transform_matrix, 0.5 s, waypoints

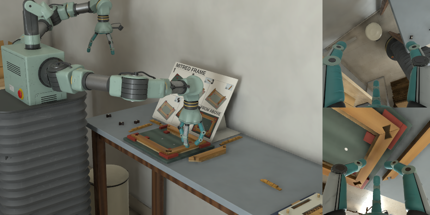R 433 -554 54, 0 1 -100, 0 -100 -1, 46, tips 0 -35 147, 23 17 147, -25 16 146. L 521 242 292, 0 0 -100, 0 -100 0, 142, tips 0 82 147, 71 -41 147, -71 -41 147. Base. Camera -767 -1906 816, 58 75 -32, 79 -61 1
right matrix: 1.000 0.002 -0.003 0.433 0.002 -1.000 0.014 -0.554 -0.003 -0.014 -1.000 0.054; gripper: 0.046; thumb: 0.000 -0.035 0.147; index: 0.023 0.017 0.147; middle: -0.025 0.016 0.146
left matrix: 1.000 0.000 -0.002 0.521 0.000 -1.000 0.001 0.242 -0.002 -0.001 -1.000 0.292; gripper: 0.142; thumb: 0.000 0.082 0.147; index: 0.071 -0.041 0.147; middle: -0.071 -0.041 0.147
base: 0.000 0.000 0.000

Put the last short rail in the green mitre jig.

right matrix: 1.000 0.002 -0.002 0.487 0.002 -1.000 0.003 -0.630 -0.002 -0.003 -1.000 0.045; gripper: 0.054; thumb: 0.000 -0.036 0.146; index: 0.030 0.018 0.146; middle: -0.030 0.018 0.147
left matrix: 1.000 0.000 -0.002 0.522 0.000 -1.000 0.000 0.242 -0.002 0.000 -1.000 0.291
